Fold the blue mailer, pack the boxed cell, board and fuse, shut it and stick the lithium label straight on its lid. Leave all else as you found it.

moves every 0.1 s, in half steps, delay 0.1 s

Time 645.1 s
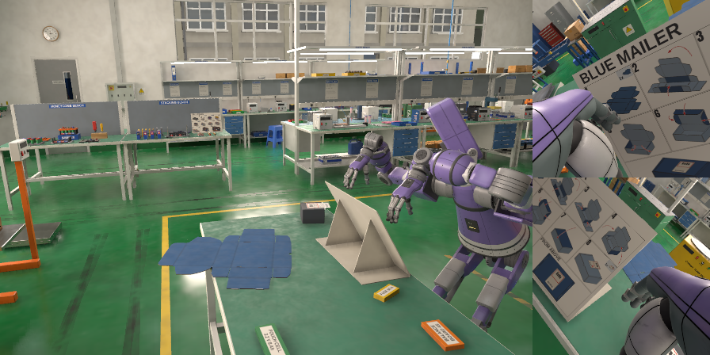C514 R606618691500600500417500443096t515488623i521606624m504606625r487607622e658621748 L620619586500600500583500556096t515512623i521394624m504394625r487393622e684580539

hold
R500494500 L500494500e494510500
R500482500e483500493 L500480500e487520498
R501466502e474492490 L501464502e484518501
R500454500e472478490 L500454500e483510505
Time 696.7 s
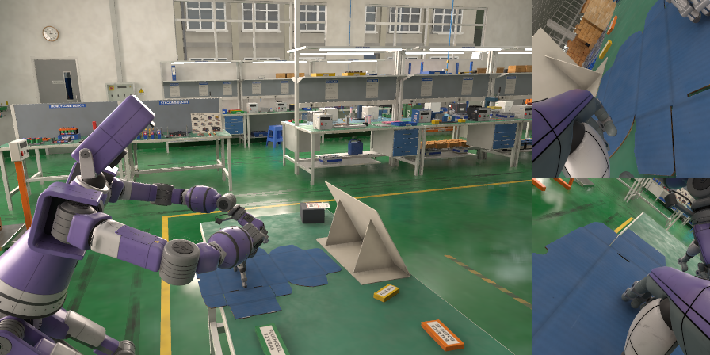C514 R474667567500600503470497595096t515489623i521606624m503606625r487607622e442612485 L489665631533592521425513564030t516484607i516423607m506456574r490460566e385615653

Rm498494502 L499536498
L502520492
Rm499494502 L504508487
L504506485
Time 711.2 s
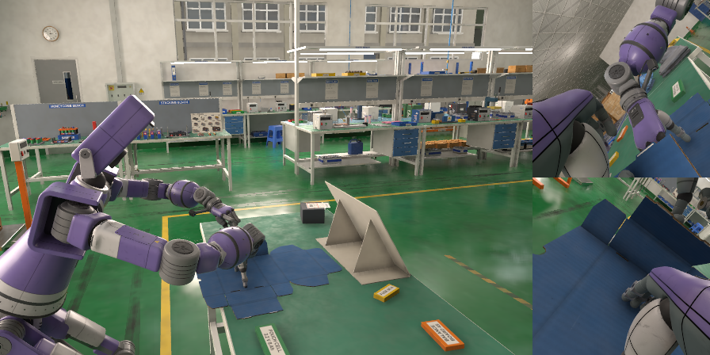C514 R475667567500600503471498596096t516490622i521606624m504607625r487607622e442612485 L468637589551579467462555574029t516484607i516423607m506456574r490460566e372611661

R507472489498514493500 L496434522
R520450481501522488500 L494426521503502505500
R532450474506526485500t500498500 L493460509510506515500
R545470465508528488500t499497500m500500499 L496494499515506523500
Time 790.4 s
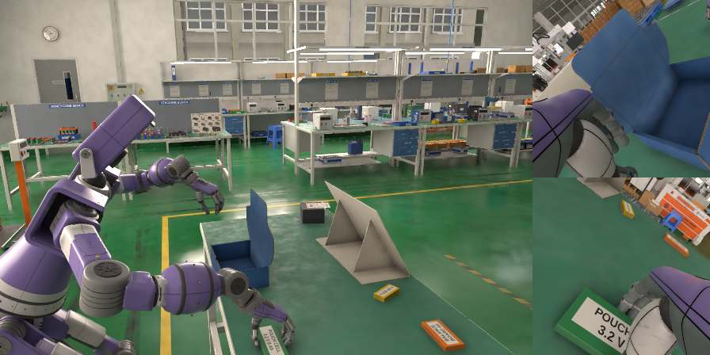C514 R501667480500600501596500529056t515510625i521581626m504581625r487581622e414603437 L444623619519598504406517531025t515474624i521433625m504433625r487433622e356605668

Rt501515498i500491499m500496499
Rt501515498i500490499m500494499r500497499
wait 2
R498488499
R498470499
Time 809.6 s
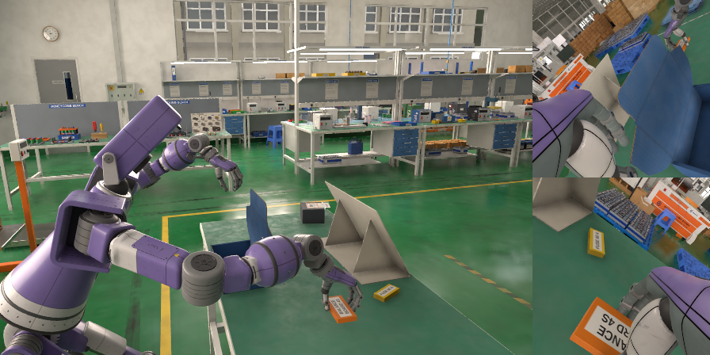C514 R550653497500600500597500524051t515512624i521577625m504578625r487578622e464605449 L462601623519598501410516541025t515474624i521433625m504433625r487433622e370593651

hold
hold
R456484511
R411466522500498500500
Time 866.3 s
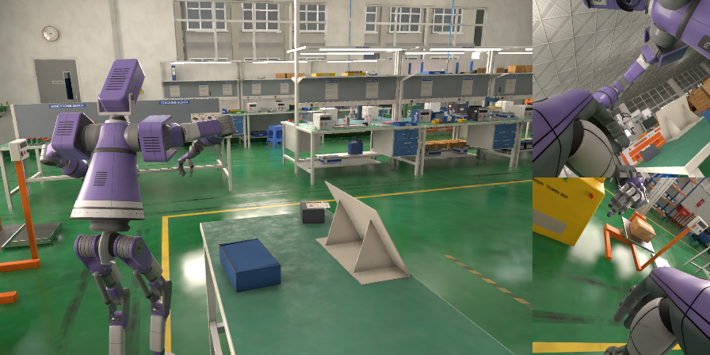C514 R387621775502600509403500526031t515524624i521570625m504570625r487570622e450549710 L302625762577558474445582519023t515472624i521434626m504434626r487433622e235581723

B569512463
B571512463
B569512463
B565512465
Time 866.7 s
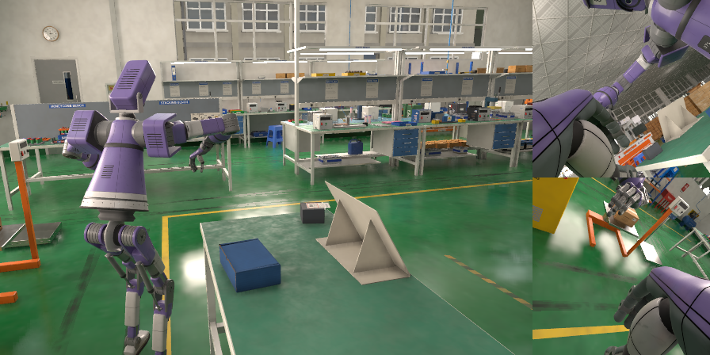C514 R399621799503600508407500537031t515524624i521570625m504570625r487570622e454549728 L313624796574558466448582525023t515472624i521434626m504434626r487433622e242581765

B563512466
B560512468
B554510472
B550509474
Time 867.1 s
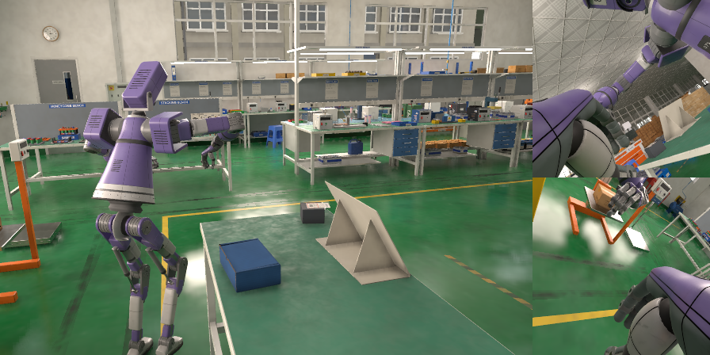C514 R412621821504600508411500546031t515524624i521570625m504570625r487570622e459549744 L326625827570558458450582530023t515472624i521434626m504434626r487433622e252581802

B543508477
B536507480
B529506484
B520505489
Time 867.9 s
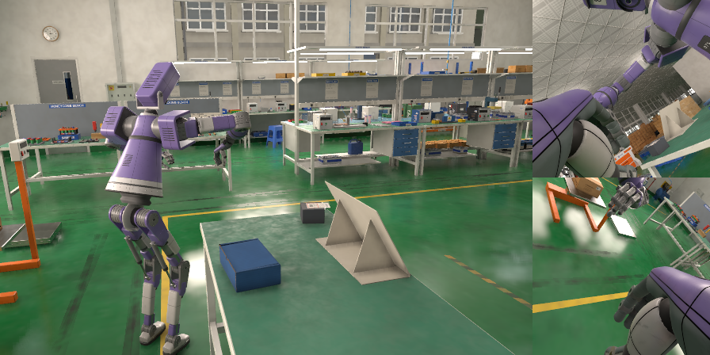C514 R426621839505600507416500554031t515524624i521570625m504570625r487570622e465549758 L341625853566558452454582534023t515472624i521434626m504434626r487433622e265581836

B514500480
B521499472
B527499464
B532499457
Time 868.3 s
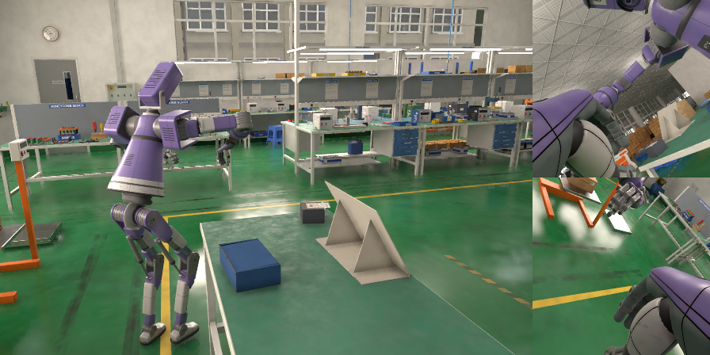C514 R433621839505600507419500559031t515524624i521570625m504570625r487570622e469549756 L349625858563558448456582537023t515472624i521434626m504434626r487433622e273581845

B537499450
B542498442
B546497437
B550496431
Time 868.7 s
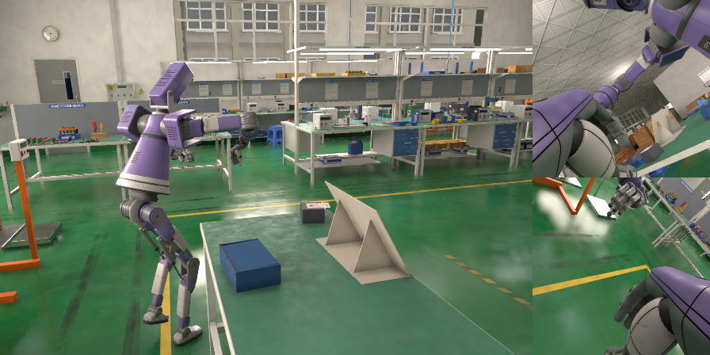C514 R454621838506600506429500570031t515524624i521570625m504570625r487570622e477549751 L373625869555558439462582543023t515472624i521434626m504434626r487433622e296581868

B552496428
B555496423
B557496421
B558495420
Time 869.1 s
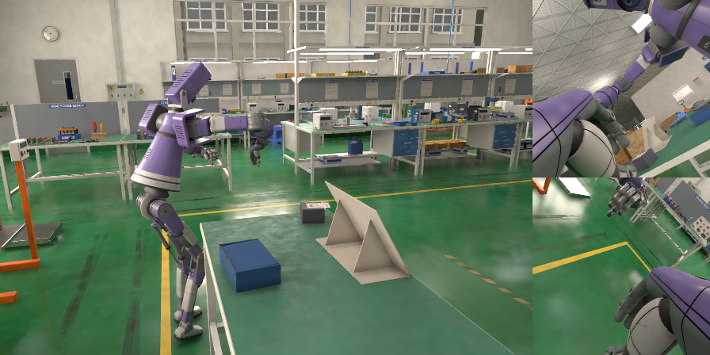C514 R484621831508600505446500584031t515524624i521570625m504570625r487570622e487549741 L412625879540558429472582551023t515472624i521434626m504434626r487433622e337581895

B560495417
B559495418
B560495418
B559496419
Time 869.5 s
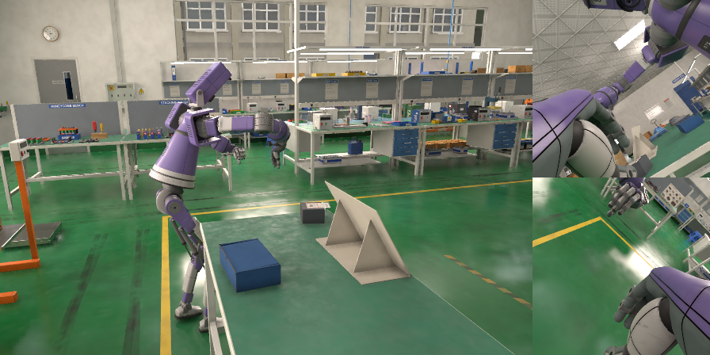C514 R515621815508600503468500595031t515524624i521570625m504570625r487570622e496549727 L457625879521558421485582556023t515472624i521434626m504434626r487433622e388581913

B557496421
B554496426
L497498497500500500500 B551496429
B548497434
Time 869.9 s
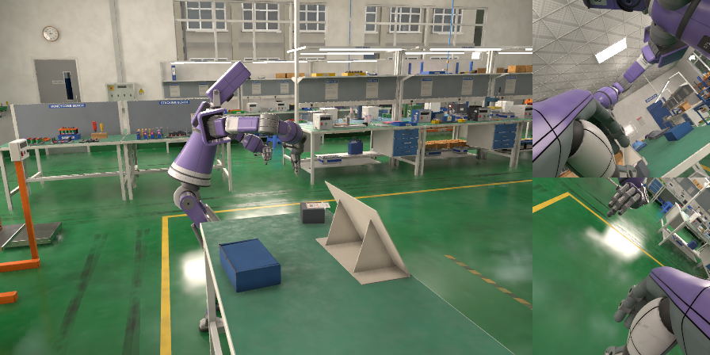C514 R541621793509600501491500600031t515524624i521570625m504570625r487570622e501549713 L500625870502558418499582558023t515472624i521434626m504434626r487433622e440581919

B545497438
B540498445
B535498451
B529499459
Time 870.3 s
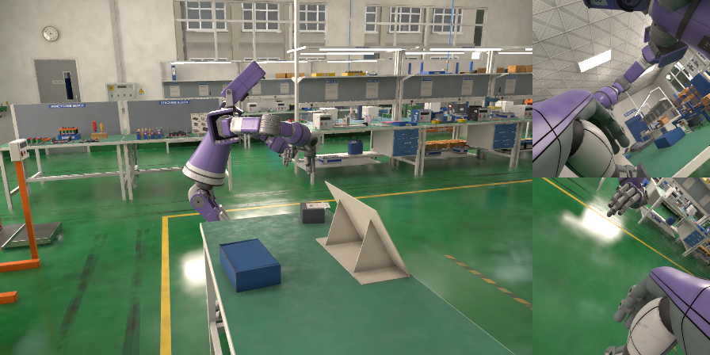C514 R556621774509600499508500600031t515524624i521570625m504570625r487570622e503549700 L528625856488558419508582557023t515472624i521434626m504434626r487433622e482581914

B524499467
B519500474
B513500482
B507500490
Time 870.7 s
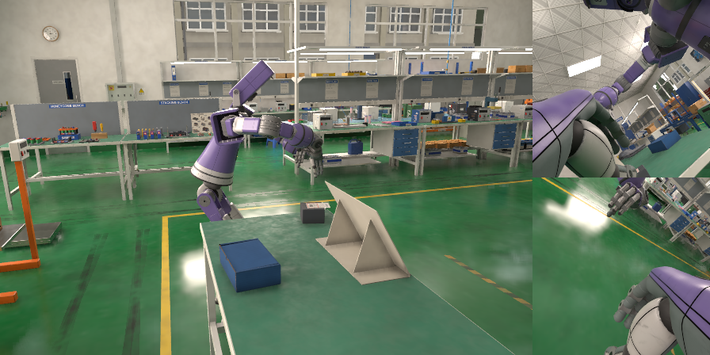C514 R564621759508600498521500598031t515524624i521570625m504570625r487570622e503549693 L547625844478558421516582556023t515472624i521434626m504434626r487433622e504581908

B502500496
B502502493
B505504485
B508507476
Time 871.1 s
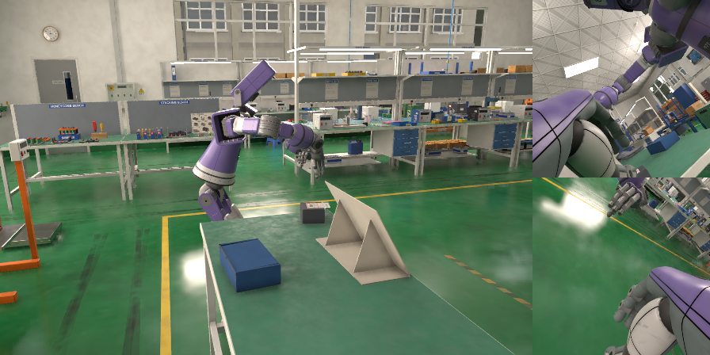C514 R565621756509600498523500597031t515524624i521570625m504570625r487570622e502549692 L550625841476558422517582555023t515472624i521434626m504434626r487433622e509581907

B511509468
B513510460
B516512453
B518514447
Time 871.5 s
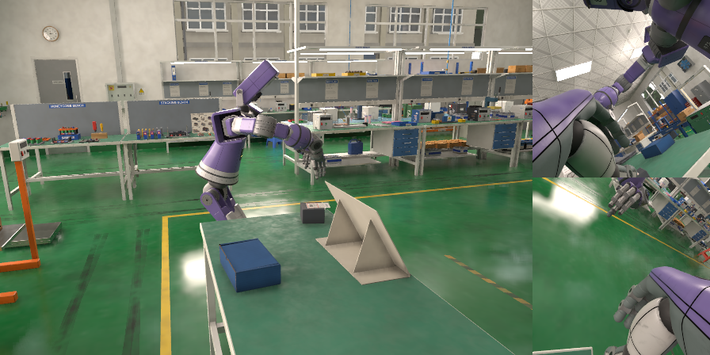C514 R565621748508600497532500595031t515524624i521570625m504570625r487570622e496549690 L558625834469558424522582553023t515472624i521434626m504434626r487433622e523581904

B520515441
B522516435
B523517431
B524518428
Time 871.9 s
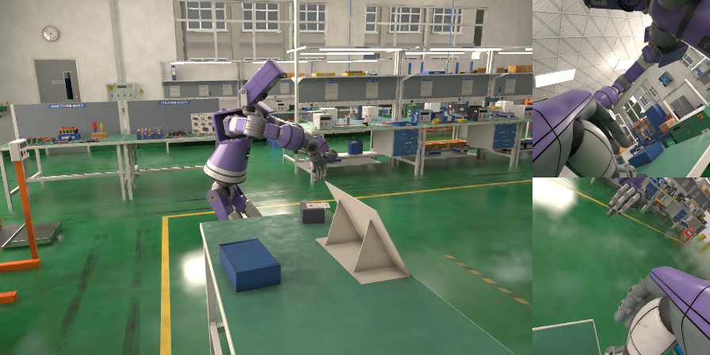C514 R562621733508600496549500587031t515524624i521570625m504570625r487570622e485549689 L571625820456558431531582548023t515472624i521434626m504434626r487433622e549581894

B526519424
B527520420
B528521417
B528520417
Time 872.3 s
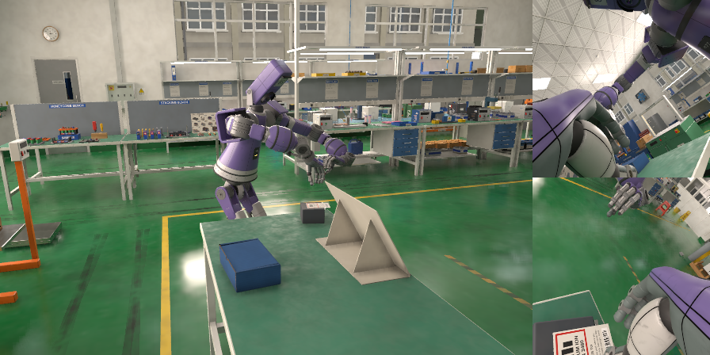C514 R556621715507600494567500574031t515524624i521570625m504570625r487570622e470549690 L584625797441558443541582540023t515472624i521434626m504434626r487433622e579581875

B528520418
B528520419
B527520421
B526519422
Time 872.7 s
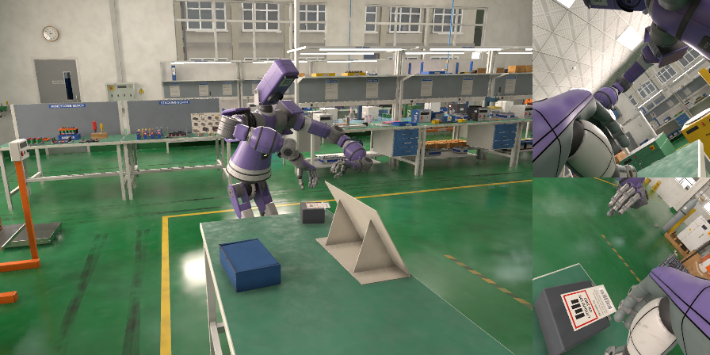C514 R544621698505600493584500555031t515524624i521570625m504570625r487570622e454549694 L591625770429558460550582528023t515472624i521434626m504434626r487433622e606581846

B525519424
B523517431
B522516434
B520515439
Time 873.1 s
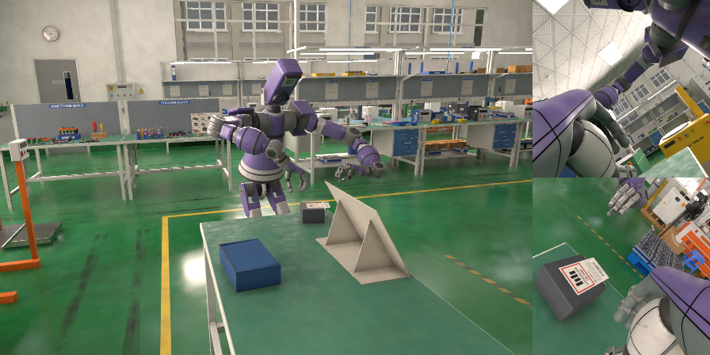C514 R530621685503600492594500535031t515524624i521570625m504570625r487570622e441549702 L592625745422558477555582516023t515472624i521434626m504434626r487433622e624581816

B518514447
B516513452
B513511460
B511509466
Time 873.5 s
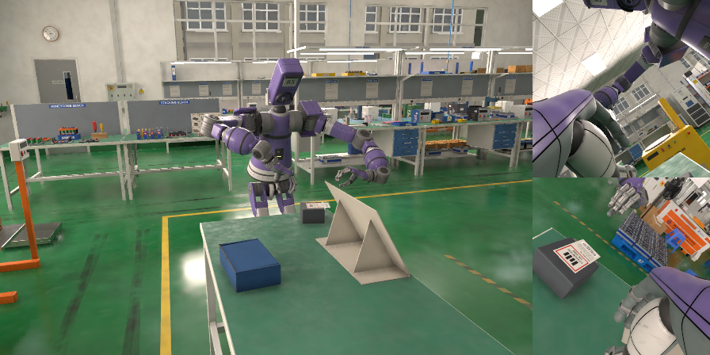C514 R519621679502600491598500520031t515524624i521570625m504570625r487570622e433549709 L590625728419558489557582508023t515472624i521434626m504434626r487433622e633581791

B509507474
B506504482
B503502491
hold
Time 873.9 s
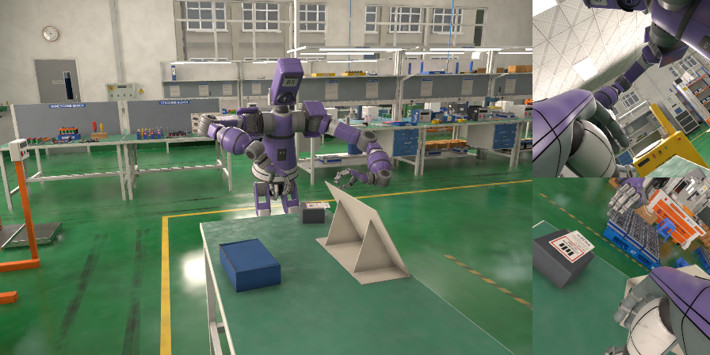C514 R511621675501600491599500510031t515524624i521570625m504570625r487570622e430549713 L587625717418558497558582502023t515472624i521434626m504434626r487433622e635581778

hold
hold
hold
hold
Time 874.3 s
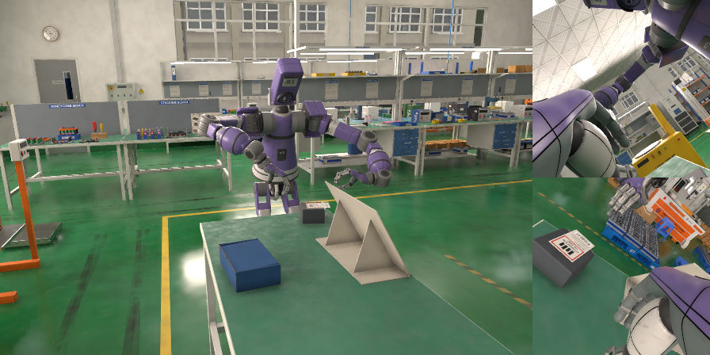C514 R511621675501600491600500510031t515524624i521570625m504570625r487570622e430549714 L586625717418558497558582502023t515472624i521434626m504434626r487433622e635581777

L502542509
L502582515500502500500
L501582515
L500558508500502500500
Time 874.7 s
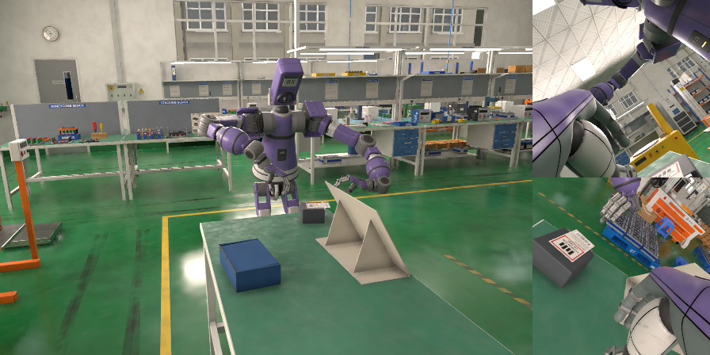C514 R511621675501600491600500510031t515524624i521570625m504570625r487570622e430549714 L587636719418557498557582502023t515472624i521434626m504434626r487433622e633586776

L501530506
L499510504
hold
L500500498
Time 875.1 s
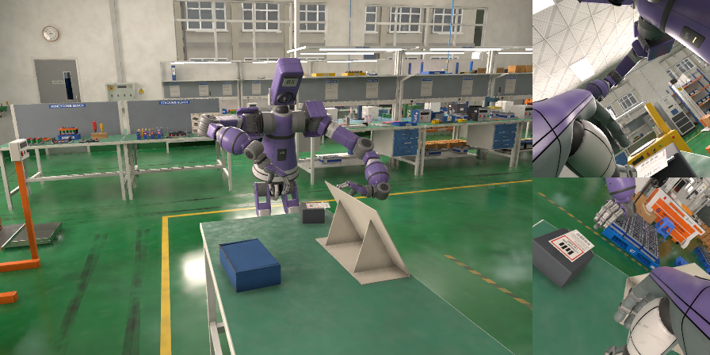C514 R511621675501600491600500510031t515524624i521570625m504570625r487570622e430549714 L587641720418557498557582501023t515472624i521434626m504434626r487433622e629590774

hold
hold
L492520500
L484540498
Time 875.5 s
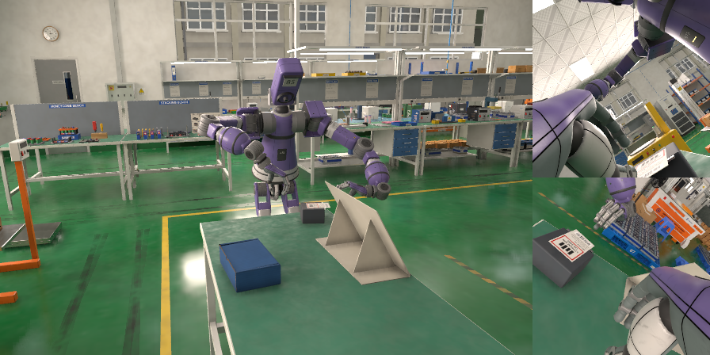C514 R511621675501600491600500510031t515524624i521570625m504570625r487570622e430549714 L587642720418558498558582501023t515472624i521434626m504434626r487433622e629590773

L476546498
L471538499
L461524499
L455510499
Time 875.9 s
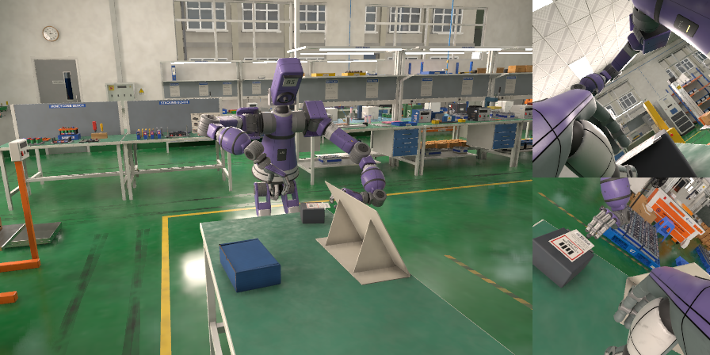C514 R511621675501600491600500510031t515524624i521570625m504570625r487570622e430549714 L581651720418557498557582501023t515472624i521434626m504434626r487433622e624596770

L459502500
L471500499
L486500499
hold
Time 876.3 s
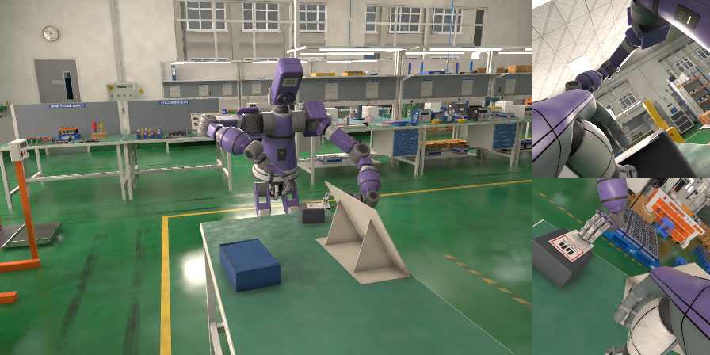C514 R511621675501600491600500510031t515524624i521570625m504570625r487570622e430549714 L573651720418558498558582501023t515472624i521434626m504434626r487433622e624597771

hold
Lt500497500i500503500m500503500r500504500
Lt500495500i500506500m500506500r500506500
Lt500495500i500506500r500506500
Lt500496500i500506500m500506500r500506500
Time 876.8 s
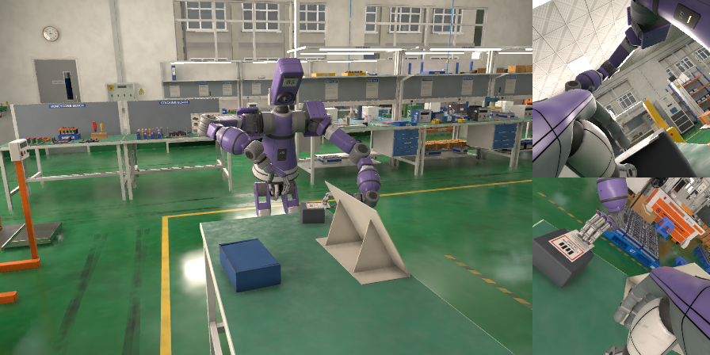C514 R511621675501600491600500510031t515524624i521570625m504570625r487570622e430549714 L573651720418558498558582501017t515470624i521437626m504437626r487437622e624597771

Lt500496500i500506500m500506500r500506500
Lt500496500i500506500m500506500r500506500
Lt500496500i500507500m500506500r500506499
Lt500495500i500502499m500501499r500505499
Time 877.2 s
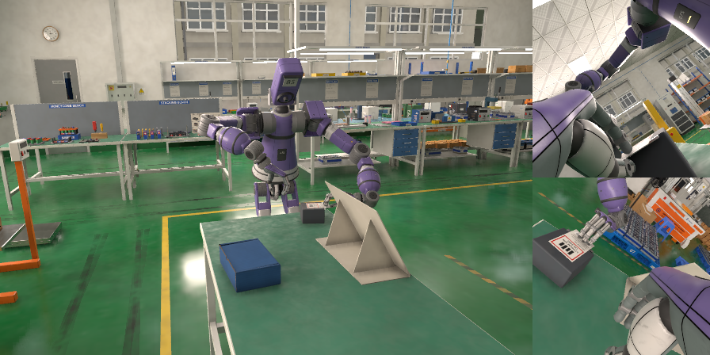C514 R511621675501600491600500510031t515524624i521570625m504570625r487570622e430549714 L573651720418558498558582501006t515465625i521444626m504444626r487444622e624597771

Lt500497499i500504498m500503498r500505500
Lt501493498i500506498m500504498r500505500
Lt501491497i500505498r501501499
Lt501490497m500502500r501502499
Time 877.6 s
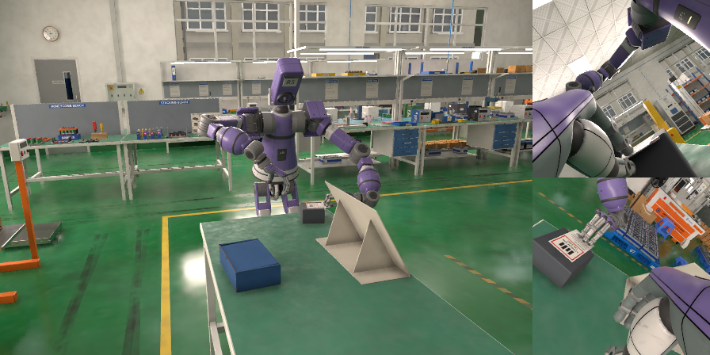C514 R511621675501600491600500510031t515524624i521570625m504570625r487570622e430549714 L573651720418557498557582501004t515466625i521448626m504446625r487450622e624597771

hold
Lt501490497i499504498m500502499r500501500
Li499504498
L500502502i499504498r500502499
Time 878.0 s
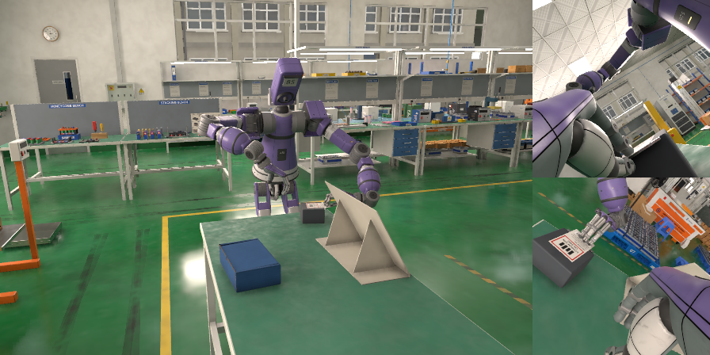C514 R511621675501600491600500510031t515524624i521570625m504570625r487570622e430549714 L573651720418557498557582501002t515464624i521448626m504447626r488450622e624597771

L500490500
L504472501
L508450500
L515434499t501492498i500505498m500503499
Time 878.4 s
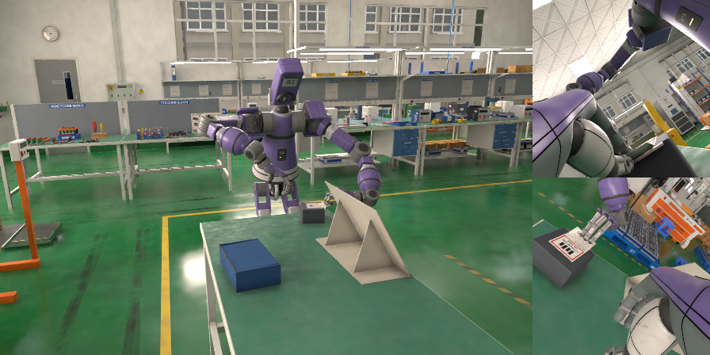C514 R511621675501600491600500510031t515524624i521570625m504570625r487570622e430549714 L573648720418557498557582501000t515461624i520450625m504448625r487451621e626595772

L514428501e533454518
L515426499i500502499e531454518
L515430499e526460519
L512434501
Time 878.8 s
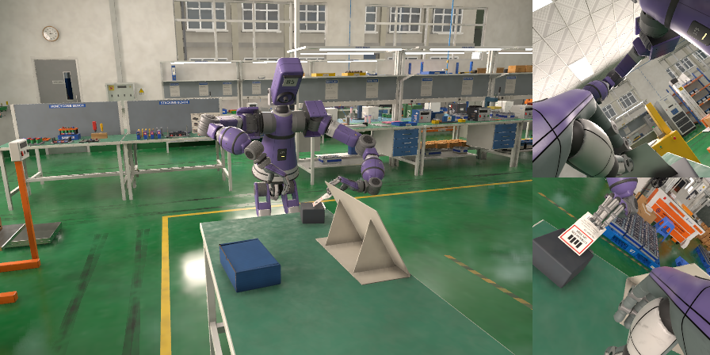C514 R511621675501600491600500510031t515524624i521570625m504570625r487570622e430549714 L576633720418558498558582501000t515462624i521451625m504448625r488452621e633585777

L508458500
L502486500
hold
hold
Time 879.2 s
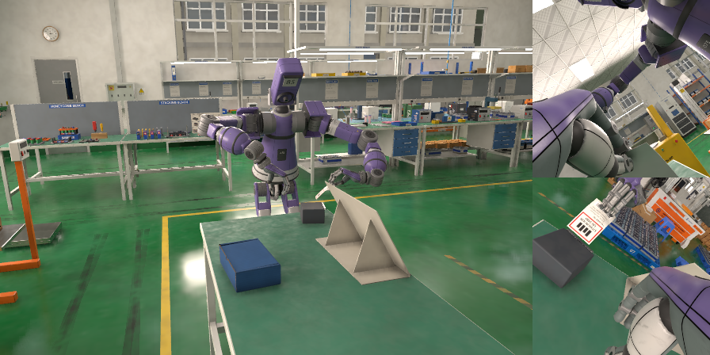C514 R511621675501600491600500510031t515524624i521570625m504570625r487570622e430549714 L578624720418558498558582501000t515462624i521451625m504448625r488452621e636581780

hold
B498499505
B496497512
B494494521
